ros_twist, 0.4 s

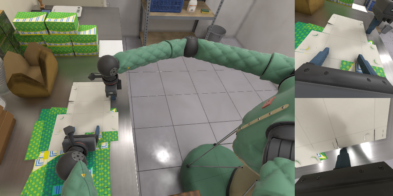R 760 293 12, -2 -2 -100, 67 -74 0, 0. L 727 499 18, 58 -63 -52, -74 -68 0, 90. Camera 376 638 677, 30 -54 -79, -80 -59 10

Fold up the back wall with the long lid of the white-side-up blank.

right_twist: {linear: {x: 0.010, y: 0.009, z: 0.001}, angular: {x: 0.00, y: 0.00, z: 0.00}}
right_gripper: {position: 0.000}
left_twist: {linear: {x: -0.001, y: 0.000, z: -0.004}, angular: {x: 0.00, y: 0.00, z: 0.00}}
left_gripper: {position: 0.090}
